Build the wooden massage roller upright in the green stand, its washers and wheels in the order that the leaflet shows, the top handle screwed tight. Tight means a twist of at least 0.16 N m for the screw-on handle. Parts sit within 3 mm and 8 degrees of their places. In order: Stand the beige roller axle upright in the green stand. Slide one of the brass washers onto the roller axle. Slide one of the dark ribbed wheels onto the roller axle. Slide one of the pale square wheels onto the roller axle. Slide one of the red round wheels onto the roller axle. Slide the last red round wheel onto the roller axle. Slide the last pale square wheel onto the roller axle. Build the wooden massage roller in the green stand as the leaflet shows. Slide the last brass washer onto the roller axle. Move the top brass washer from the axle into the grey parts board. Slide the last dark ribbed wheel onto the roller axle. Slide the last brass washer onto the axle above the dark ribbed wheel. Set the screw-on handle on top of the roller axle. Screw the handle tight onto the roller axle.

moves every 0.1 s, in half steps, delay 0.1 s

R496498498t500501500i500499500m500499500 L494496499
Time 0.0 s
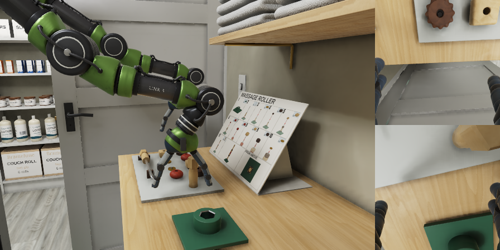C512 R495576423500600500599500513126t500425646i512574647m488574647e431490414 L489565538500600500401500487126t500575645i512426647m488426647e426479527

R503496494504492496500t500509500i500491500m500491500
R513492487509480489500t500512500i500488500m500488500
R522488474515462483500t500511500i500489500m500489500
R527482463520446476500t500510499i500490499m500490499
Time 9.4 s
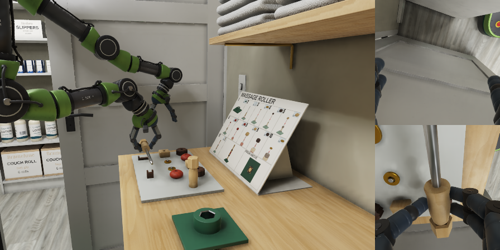C512 R460569489494596526403501474023t500481645i512520647m488521647e388516405 L466565581500600500411500454126t500575645i512426647m488426647e411478549

R538460382451502481500
R542472366444502479500
R545476359440502476500
R546478355440502476500
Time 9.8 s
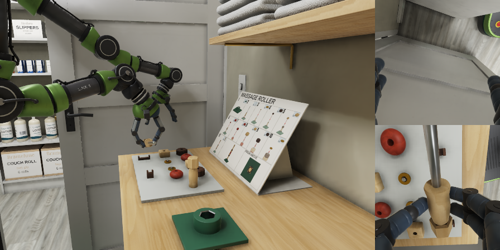C512 R466561470504600501404504474023t500481645i512520647m488521647e386516404 L466565581500600500411500454126t500575645i512426647m488426647e411478549

R548480353438502475500
R550482354438504477500
R553484357438504477500
R559486359439504479500
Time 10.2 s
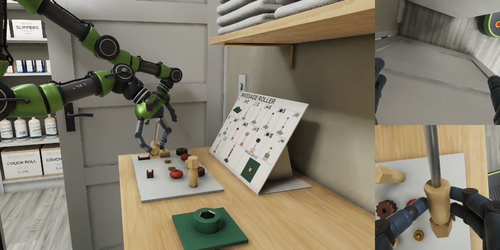C512 R475558445518592466404509473023t500481645i512520647m488521647e383515402 L466565581500600500411500454126t500575645i512426647m488426647e411478549

R565488360441504480500
R572492364445508481500
R581494369449510480500
R590500373450512484500
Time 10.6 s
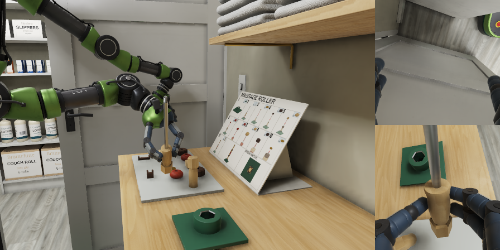C512 R486555420526573437404511473023t500481645i512520647m488521647e381515405 L466565581500600500411500454126t500575645i512426647m488426647e411478549

R596504381447510488500
R588512397445504496500
R572520418447498504500t500508498i500492497m500491497
R547528449457496507500
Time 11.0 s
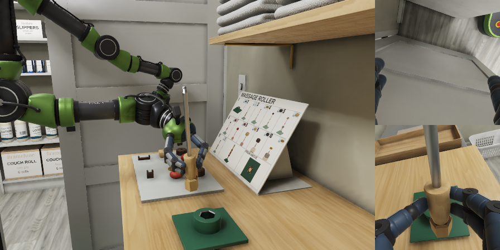C512 R502555398525549416403510476022t500481645i512520647m488521647e391516412 L466565581500600500411500454126t500575645i512426647m488426647e411478549

R524532471471496507500
R509524488484496504500
hold
hold
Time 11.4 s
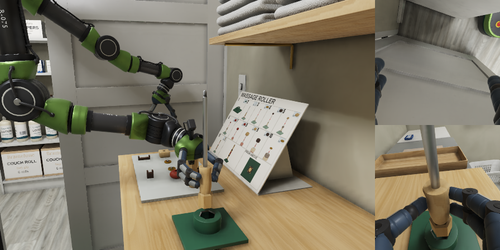C512 R509560391525532409404501474023t500480645i512519646m488521646e398517414 L466565581500600500411500454126t500575645i512426647m488426647e410479549

R498500499
hold
hold
R503502497
R505506495502502499500
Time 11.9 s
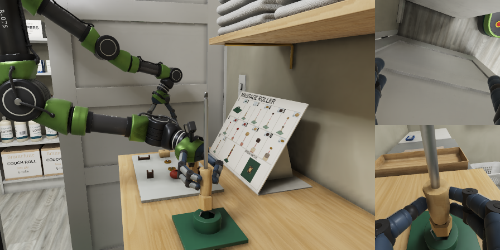C512 R509561391526531409404500473023t500480646i512519646m488521646e398517414 L466565581500600500411500454126t500575645i512426647m488426647e411478549

R503510495
R501512496
R499512498
R498510499
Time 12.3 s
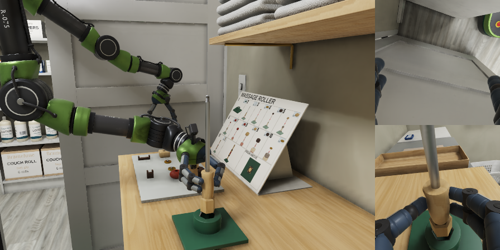C512 R510563390525532409404501474023t500480646i512519646m488521646e400517415 L466565581500600500411500454126t500575645i512426647m488426647e411478549

R498510501
R498510501
R498512499
R498512499
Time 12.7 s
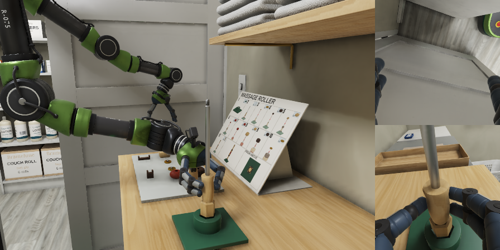C512 R510565391525532409404501474023t500480646i512519646m488521646e401517415 L466565581500600500411500454126t500575645i512426647m488426647e410478549

hold
hold
hold
hold
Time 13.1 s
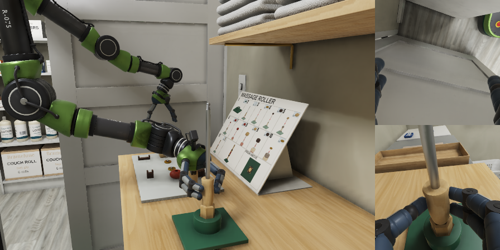C512 R510566391525532409404501474023t500480646i512519646m488521646e401516415 L466565581500600500411500454126t500575645i512426647m488426647e411478549

R498508499
R498518499
R498526499
R498524499
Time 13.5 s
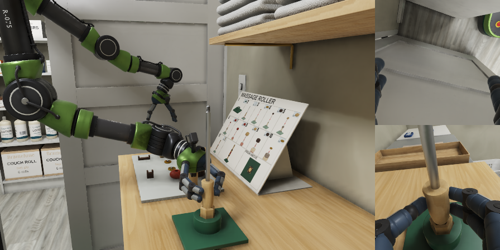C512 R510568391525532409404501474023t500480646i512519646m488521646e402516415 L466565581500600500411500454126t500575645i512426647m488426647e411478549

R498520499
R498514499
R498508499
hold
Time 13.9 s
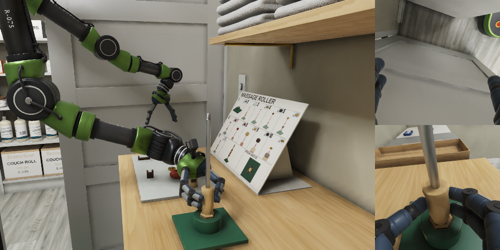C512 R510572390525532409404501474023t500480646i512519646m488521646e404516416 L466565581500600500411500454126t500575645i512426647m488426647e411478549

hold
hold
Rt500509497i500494498
Rt500501501i500502502m500500501
Rt500480505i500521505m500517504
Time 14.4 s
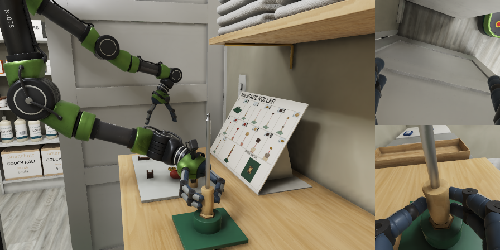C512 R510572390525532409404501474023t500480646i512520646m488521646e404516416 L465565581500600500411500454126t500575645i512426647m488426647e411478549

Rt500466505i500535504m500541503
Rt500453499i500539501m500541501
R498498499t500465496i500531497m500535496
Ri500520496m500520495
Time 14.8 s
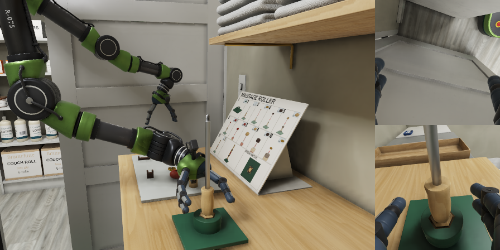C512 R510573391525532409404501474099t500441650i512556651m488559650e404516416 L466565581500600500411500454126t500575645i512426647m488426647e411478549

Rt500489497i500514497m500511497
Ri500508498
R497496503t500502499i500498499m500496500
R491488518502500501500t500511499i500489499m500488500
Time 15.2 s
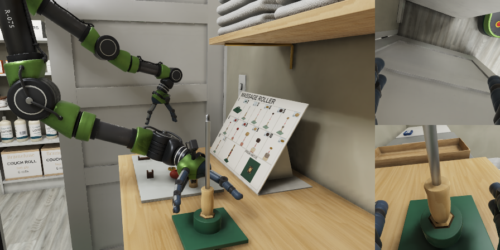C512 R510572391525532409404501474126t500426646i512573647m488574647e404516416 L466565581500600500411500454126t500575645i512426647m488426647e410478549

R483474539504500499500t500511500i500489500m500488500
R469458562512504495500t500511499i500490499m500490499
R452446578521510491500t500511500i500489500m500489500
R433440586537518487500t500511500i500489500m500489500
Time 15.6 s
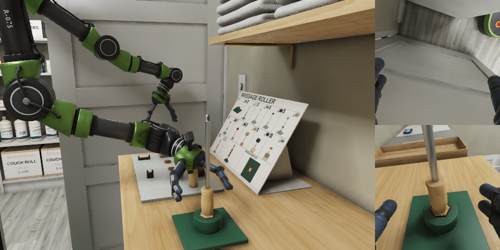C512 R507568398525535410403504475102t500440646i512559647m488559647e401516416 L466565581500600500411500454126t500575645i512426647m488426647e411478549

R420438588550524484500t500512500i500488500m500488500
R411438590559528481500t500512497i500489497m500489497
R410442594562532479500t500512493i500489493m500488493
R418452598563534482500t500513486i500487487m500487487
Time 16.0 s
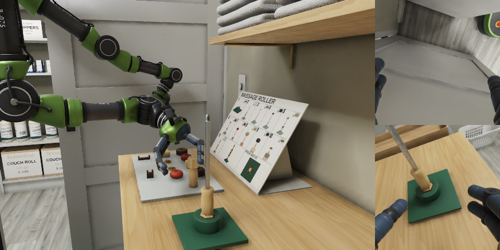C512 R493558414518559421402519491072t500455644i512544645m488544645e393517412 L465565581500600500411500454126t500575645i512426647m488426647e411478549

R431464603564536484500t500512487i500488487m500488487
R447482610567536489500t500511491i500489491m500490491
R463496614567536491500t500501500i500501500m500501500
R480514621568536496500t500502499i500500499m500500499
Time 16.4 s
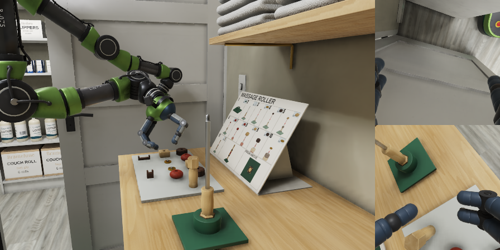C512 R482553433511584446405526520043t500470630i512529632m488529632e392517410 L465565581500600500411500454126t500575645i512426647m488426647e411478549

R495528627567538497500t500503498i500497498m500497498
R506540630566538499500t500507496i500493497m500494497
R512548630566536501500t500508496i500493497m500493497
R515556620562532502500t500500501i500499500m500499500
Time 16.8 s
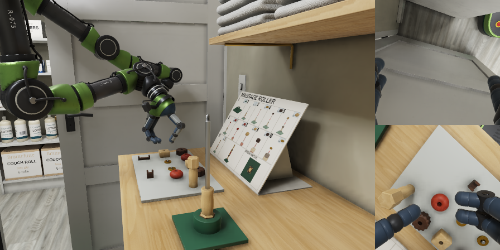C512 R481559456505598481414514548036t500473629i512526630m488527630e398517416 L466565581500600500411500454126t500575645i512426647m488426647e411478549

R514562608555528503500t500498502
R510564577539520502500t500497502
R506560547525512500500
R503542519
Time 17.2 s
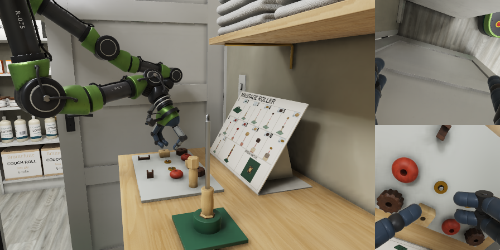C512 R483570474503600509422496563036t500473630i512526630m488526630e404516421 L466565581500600500411500454126t500575645i512426647m488426647e410479549

hold
hold
hold
R498500499
R498504499
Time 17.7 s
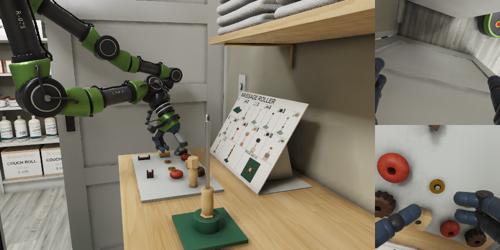C512 R484574476503599513423495564036t500473630i512526630m488527630e404516421 L466565581500600500411500454126t500575645i512426647m488426647e410479549

R499522502
R499544504
R500560508
R500568508
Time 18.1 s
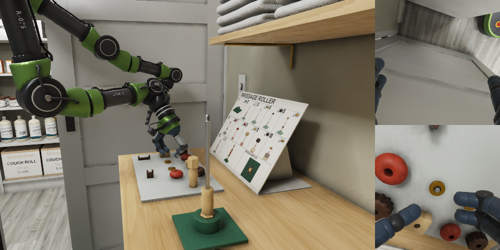C512 R484577476503599512423495563036t500473630i512526630m488527630e405516422 L466565581500600500411500454126t500575645i512426647m488426647e410479549

R500562506
R499550504
R499528502
R498512501
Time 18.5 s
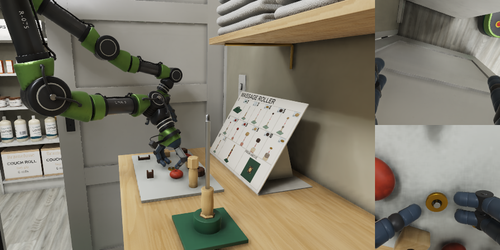C512 R484588478503599512423494563036t500473630i512526630m488527630e407516424 L466565581500600500411500454126t500575645i512426647m488426647e410479549

hold
Rt500498501
hold
Rt500503501i500496500m500496500
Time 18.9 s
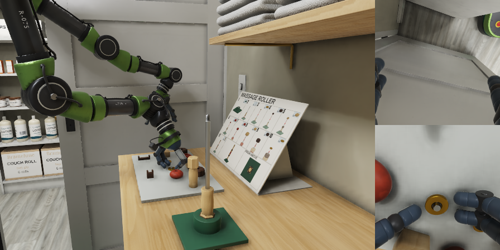C512 R484589478504599512423495564036t500473628i512526630m488527630e407515424 L465565581500600500411500454126t500575645i512426647m488426647e411478549

Ri500495500m500495500
Rt500504501i500495500m500495500
Rt500504501i500495500m500495500
Rt500504501i500495500m500495500
Rt500504501i500495500m500495500
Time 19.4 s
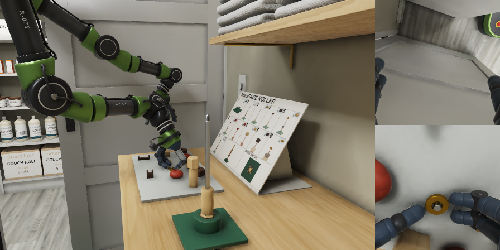C512 R485589478504599512423495564026t500477628i512521630m488521630e407515424 L466565581500600500411500454126t500575645i512426647m488426647e411478549

Rt500503501i500495500m500495500
Rt500503501i500495500m500495500
Rt500498501i500501500m500495500
Ri500501499m500498500
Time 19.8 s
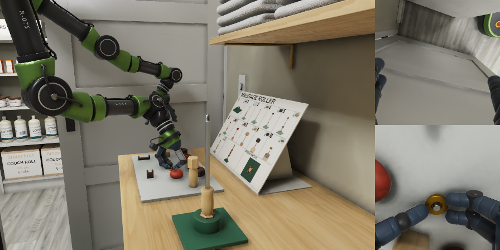C512 R484589478504599512423495563018t500481628i512517631m488515630e407515424 L465565581500600500411500454126t500575645i512426647m488426647e411478549

Rt500501500i500498499m500499499
Rt500503500i500496499m500499499
R497502497
R497490497
R497472497
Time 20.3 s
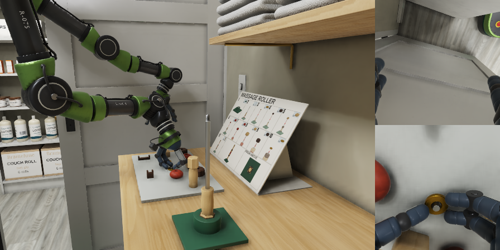C512 R484589478504599513423495563016t500482628i512517631m488514631e407515424 L465565581500600500411500454126t500575645i512426647m488426647e411478549

R497444495m500498498
R501420490t500503499i500496499m500497499
R507400467500502500500m500498500
R517388438498502499500
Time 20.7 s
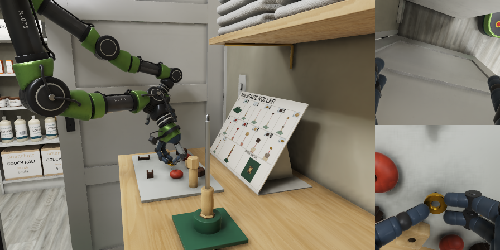C512 R484582478504599513423495563015t500482629i512516631m488513630e406516423 L466565581500600500411500454126t500575645i512426647m488426647e410479549

R522386411496504499500t500504498
R528390396496504499500i500496498m500498499
R530394390496506499500t500505498
R531394386496506499500i500495497m500497498
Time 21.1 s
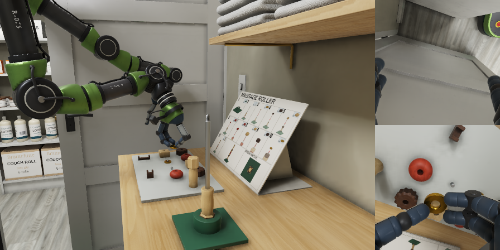C512 R488562465504599512424496565015t500482629i512516631m488513631e403516419 L465565581500600500411500454126t500575645i512426647m488426647e410479549

R531394386496506499500
R531394386494504498500i500495498
R531394386495504497500
R530394388495506496500
